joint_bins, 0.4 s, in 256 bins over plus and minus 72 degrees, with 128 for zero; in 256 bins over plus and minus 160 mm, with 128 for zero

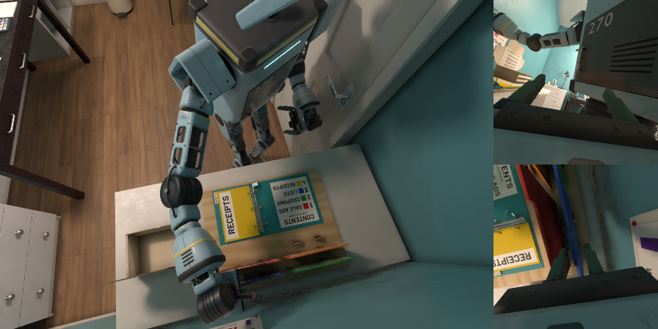R joints 63 53 -26 52 70 -94 -72, 518 -569 970, 16 26 -95, 84 -54 0, 32. L joints 1 12 -24 90 -54 100 -91, 170 34 920, -41 -77 50, -84 53 13, 110. Torso joints 504. Base. Camera 445 -497 1795, -25 27 -93, 70 72 2

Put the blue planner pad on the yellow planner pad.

127 127 128 126 128 130 126 0 128 128 128 128 128 128 128 255 128 128 128 128
